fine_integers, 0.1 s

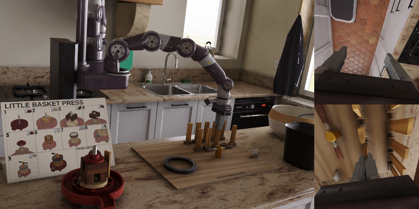R 539 -418 127, -1 1 -100, 1 100 1, 8. L 192 416 353, 0 0 -100, 0 100 0, 94. Base. Camera -546 -1574 623, 50 82 -26, 86 -50 10
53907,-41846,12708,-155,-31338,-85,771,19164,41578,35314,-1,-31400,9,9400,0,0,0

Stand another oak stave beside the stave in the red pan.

53536,-42336,15141,50,-31357,-20,0,19167,41559,35326,0,-31402,7,9400,-10,1,-1
